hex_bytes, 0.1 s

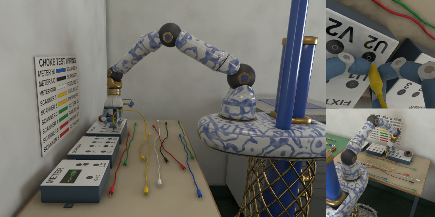R -221 334 1091, 1 96 -29, 4 -29 -96, 6, tips 0 -22 133, 5 1 133, -5 1 133. Base. Camera 1210, 1 21 98, 100 -3 0

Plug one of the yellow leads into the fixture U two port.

8057F48187F380480AF3D800800800800800800800800800800800800
